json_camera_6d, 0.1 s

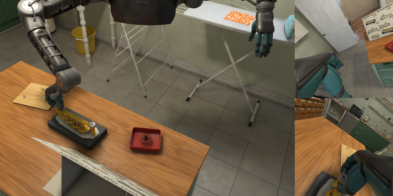R -401 35 1123, -3 73 68, -83 -40 40, 30, tips 15 24 124, 24 70 125, 6 70 125, -10 40 66. L 435 -211 1026, -3 73 68, 3 -68 73, 96, tips 15 12 123, 21 -106 124, 4 -106 125, -13 -107 122. Base. Camera 906, 3 -73 -68
{"right": {"position": [-0.401, 0.035, 1.123], "rotation": [-0.564, 0.548, -0.618, -0.825, -0.402, 0.396], "gripper": 0.030, "thumb": [0.015, 0.024, 0.124], "index": [0.024, 0.070, 0.125], "middle": [0.006, 0.070, 0.125], "ring": [-0.010, 0.040, 0.066]}, "left": {"position": [0.435, -0.211, 1.026], "rotation": [-0.999, -0.047, 0.002, 0.033, -0.679, 0.733], "gripper": 0.096, "thumb": [0.015, 0.012, 0.123], "index": [0.021, -0.106, 0.124], "middle": [0.004, -0.106, 0.125], "ring": [-0.013, -0.107, 0.122]}, "base": [0.000, 0.000, 0.000]}

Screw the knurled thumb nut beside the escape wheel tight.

{"right": {"position": [-0.401, 0.034, 1.124], "rotation": [-0.075, 0.677, -0.732, -0.997, -0.074, 0.034], "gripper": 0.031, "thumb": [0.015, 0.024, 0.124], "index": [0.023, 0.069, 0.125], "middle": [0.006, 0.070, 0.125], "ring": [-0.010, 0.040, 0.066]}, "left": {"position": [0.434, -0.211, 1.025], "rotation": [-0.999, -0.046, 0.002, 0.033, -0.679, 0.733], "gripper": 0.096, "thumb": [0.015, 0.012, 0.123], "index": [0.021, -0.106, 0.124], "middle": [0.004, -0.106, 0.125], "ring": [-0.013, -0.107, 0.122]}, "base": [0.000, 0.000, 0.000]}
